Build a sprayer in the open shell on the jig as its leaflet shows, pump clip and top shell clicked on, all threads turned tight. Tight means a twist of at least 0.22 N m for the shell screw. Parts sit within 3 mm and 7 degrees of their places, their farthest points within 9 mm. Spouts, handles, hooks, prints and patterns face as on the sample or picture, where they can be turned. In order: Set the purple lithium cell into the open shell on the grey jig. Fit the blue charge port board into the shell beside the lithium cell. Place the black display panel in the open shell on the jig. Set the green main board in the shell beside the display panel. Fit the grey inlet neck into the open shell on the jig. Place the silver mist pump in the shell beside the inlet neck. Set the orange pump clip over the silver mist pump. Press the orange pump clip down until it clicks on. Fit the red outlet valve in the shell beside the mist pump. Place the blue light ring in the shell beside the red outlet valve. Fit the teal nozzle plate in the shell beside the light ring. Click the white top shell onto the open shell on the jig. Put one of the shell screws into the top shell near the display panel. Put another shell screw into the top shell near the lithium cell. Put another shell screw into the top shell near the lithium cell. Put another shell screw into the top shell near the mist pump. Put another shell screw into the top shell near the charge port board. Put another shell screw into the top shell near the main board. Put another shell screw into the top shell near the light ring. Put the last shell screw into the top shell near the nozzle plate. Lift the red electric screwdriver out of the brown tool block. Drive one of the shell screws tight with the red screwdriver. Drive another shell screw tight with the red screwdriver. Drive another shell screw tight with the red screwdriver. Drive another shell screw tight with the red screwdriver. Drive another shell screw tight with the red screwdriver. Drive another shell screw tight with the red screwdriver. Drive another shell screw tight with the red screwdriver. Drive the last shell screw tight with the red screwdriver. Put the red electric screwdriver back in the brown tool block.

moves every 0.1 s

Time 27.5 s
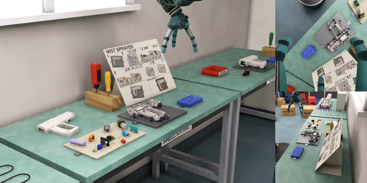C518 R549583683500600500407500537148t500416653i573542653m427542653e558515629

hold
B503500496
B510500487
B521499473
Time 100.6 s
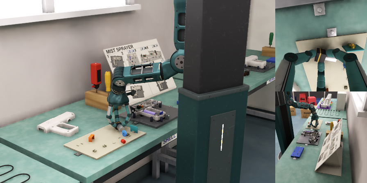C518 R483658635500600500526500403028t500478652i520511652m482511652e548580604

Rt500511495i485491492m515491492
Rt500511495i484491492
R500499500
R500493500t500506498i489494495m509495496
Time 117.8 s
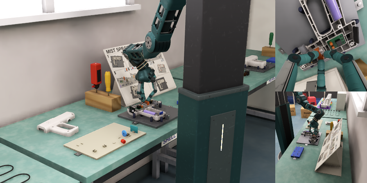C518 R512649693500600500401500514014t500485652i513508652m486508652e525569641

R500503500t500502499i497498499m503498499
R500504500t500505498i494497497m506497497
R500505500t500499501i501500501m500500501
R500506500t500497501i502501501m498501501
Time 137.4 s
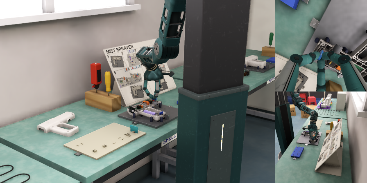C518 R523651708503600503439504421004t500488652i508505651m491505651e534574633

R500503500t500510495i498494498m502493498
R500503500i498494498m502493498
Ri498493498m502493498
Ri498494498m502493498
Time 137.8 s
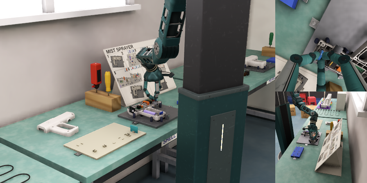C518 R523652708503600503439504421004t500488652i508505651m491505651e533574634

Ri498494498m502493498
Ri498494498m502493498
R500501500i498494498m502493498
R500503500i498494497m502493497
R500504500i498494497m502493497
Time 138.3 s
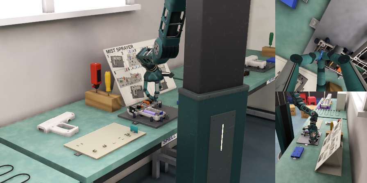C518 R523653708503600503439504421004t500488652i508505651m491505651e533574634

Ri498494498m502493497
Ri498494499m502493498
Ri498494499m502493498
Ri498494499m502493498
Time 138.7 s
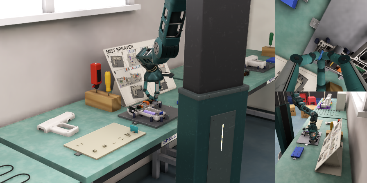C518 R523653708503600503439504421004t500488652i508505651m491505651e533574634

R500501501i498494498m502493497
Ri498494498m502493497
Ri498494498m502493498
R500501500i498494498m502493498
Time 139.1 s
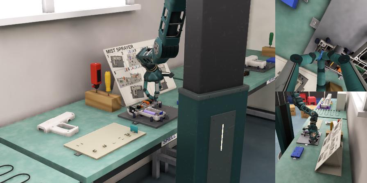C518 R523653708503600503439504421004t500488652i508505651m491505651e533574634

Rt500509495i498495498m502495498
Rt500504498i499497499m501497499
Rt500499500i501500500m500500499
Rt500499500m499501500
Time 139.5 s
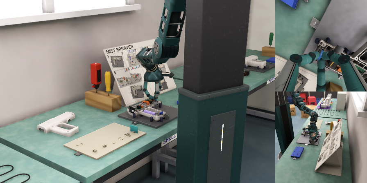C518 R523653708503600503439504421006t500486652i508505651m491505651e533574634

Rt500499500i502501500m498501500
Rt500499499i503502500m498501500
Rm498501500
Ri502501501
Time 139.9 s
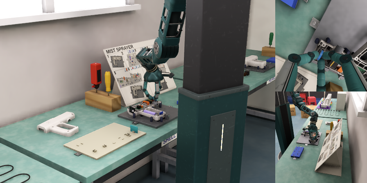C518 R523653708503600503439504421010t500485652i510506650m489506650e533574634

Ri502501501
R500497499t500499501i502501501m498501501
R500494499i502501501
R500489499i502501501m498501501
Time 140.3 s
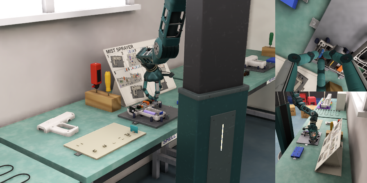C518 R524652708503600503439504421013t500484652i512507652m488507651e533574634

R500485500i502501501m498501501
R500487500
hold
hold
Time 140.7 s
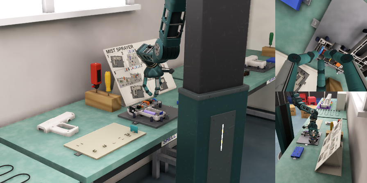C518 R523647708503600503439504421016t500484653i514508652m486508652e534575632

hold
R497500489
R493500477500499500500
R488500461500497500500
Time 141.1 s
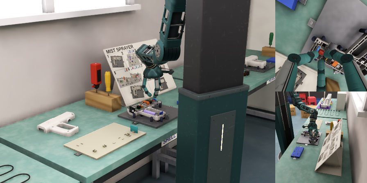C518 R522648704503600503439504421016t500484653i514508652m486508652e535576628

R484500450500495500500
R483501442499492500500
R482500441499489500500
R482500441499485500500
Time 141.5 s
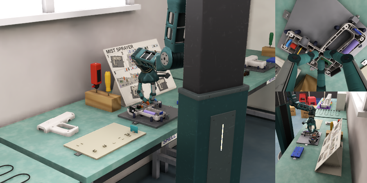C518 R516647681503600503448504415016t500484653i514508652m486508652e541580610

R482501441499482501500
R482501441498478501500
R481501440498475501500
R481501440498471500500
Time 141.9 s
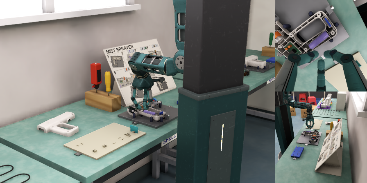C518 R509647657502600503475503403016t500484653i514508652m486508652e554579597

R482501441498469501500
R483500444497467501500
R484501449497468501500
R486501460498473501500
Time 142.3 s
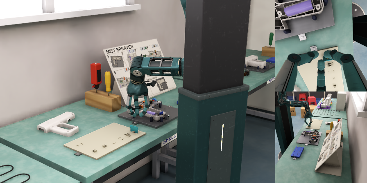C518 R503647634501600502519501402016t500484653i514508652m486508652e568576598

R490501472498480501500
R494500485498489501500
hold
hold
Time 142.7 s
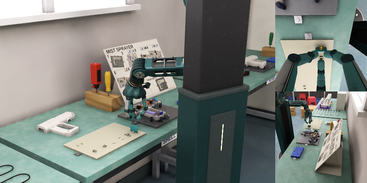C518 R501647626500600500537500407016t500484653i514508652m486508652e571576601

R500500500500500500500
hold
hold
R499509500
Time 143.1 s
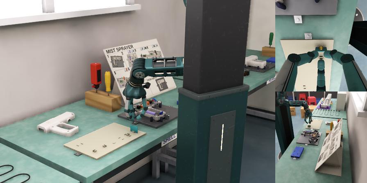C518 R501647626500600500537500407016t500484653i514508652m486508652e571576601

R499516500
R500519500
R500517500
R500514500
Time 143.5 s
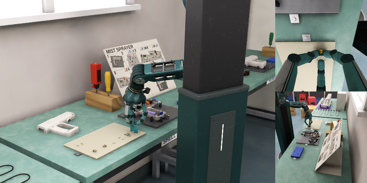C518 R501654626500600500537500407016t500484653i514508652m486508652e569576601

R500510500
R500505500
R500502500
hold
hold
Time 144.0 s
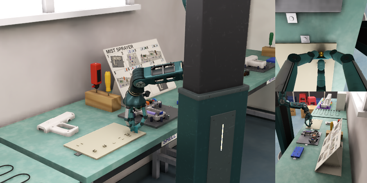C518 R501657626500600500537500407016t500484653i514508652m486508652e568576601

Rt500505500i496498500m504498500
hold
Rt500505500i496497500m504498500
Rt500502499i498499499m501499499
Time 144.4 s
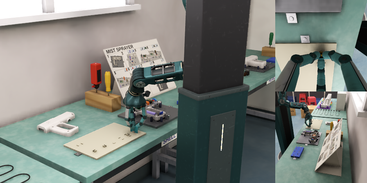C518 R501657626500600500537500407008t500489653i511506653m489506652e568576601

Rt500504498i494497497m505497497
Rt500507496i491495495m509495495
R500497500t500508496i491495494m510494494
R500491500i492496496
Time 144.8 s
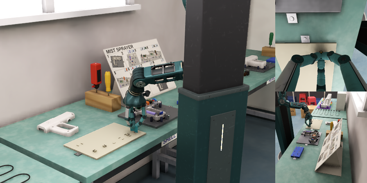C518 R501656626500600500537500407003t500492651i508504651m490506651e568576601

R501481503499500499500m510494494
R502470509498500497500
R506468521497500496500
R511475537496501495500
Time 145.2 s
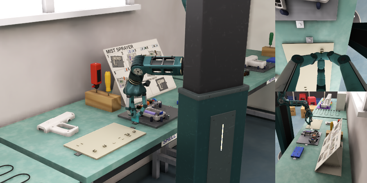C518 R502645632504600497537495407002t500492651i507504651m490506651e569576598

R516483549496503497500
R519490558500507500500
R521496561503514502500
R522499563503526501500
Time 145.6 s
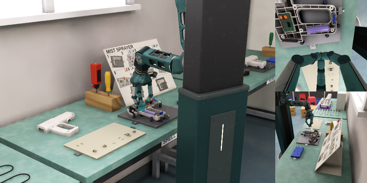C518 R509642655503600495523495403002t500492651i507504651m490506651e558578592

R521500561502538500500
R518500554501548498500
R515500546501554497500
R512500538500556495500
